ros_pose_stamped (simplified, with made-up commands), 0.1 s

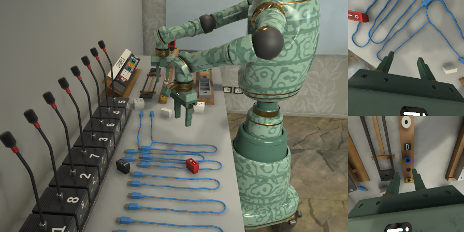R 510 76 891, 0 0 -100, -95 -32 0, 33. L 327 475 905, -1 0 -100, 69 -72 0, 63. Base. Camera 130 1512 1474, 19 -86 -47, -97 -22 1
right_pose: {position: {x: 0.5095, y: 0.0757, z: 0.8907}, orientation: {x: -0.811, y: 0.585, z: -0.001, w: 0.002}}
right_gripper: {position: 0.0327}
left_pose: {position: {x: 0.3272, y: 0.4751, z: 0.9051}, orientation: {x: 0.928, y: 0.372, z: -0.004, w: 0.001}}
left_gripper: {position: 0.0628}
base: {forward: 0.0000, left: 0.0000, turn_left: 0.000}

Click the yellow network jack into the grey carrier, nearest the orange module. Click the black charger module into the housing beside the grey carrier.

right_pose: {position: {x: 0.5097, y: 0.0759, z: 0.8907}, orientation: {x: -0.811, y: 0.585, z: -0.001, w: 0.002}}
left_pose: {position: {x: 0.3276, y: 0.5388, z: 0.9026}, orientation: {x: 0.876, y: 0.483, z: -0.001, w: -0.002}}
base: {forward: 0.0001, left: 0.0000, turn_left: 0.000}
